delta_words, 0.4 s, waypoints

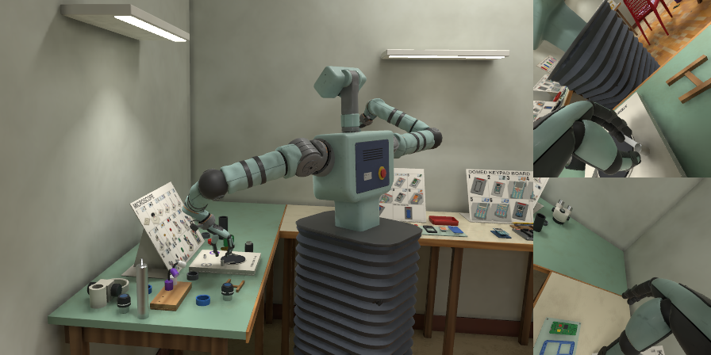R 415 206 2132, 0 100 0, -78 0 63, 81, tips 13 -10 103, 18 89 104, 3 90 105. L -151 562 1566, 0 100 5, -99 0 -11, 21, tips 12 -23 105, 20 -56 105, 5 -57 105. Base. Camera 631, 0 17 98, 100 -2 0

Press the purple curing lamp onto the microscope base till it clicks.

R right 0 tipaway 0t500500500i500500500m500500500 L left 24 up 83 near 33 tipaway 0 open 18t500509500i500490500m500492500 B500500500
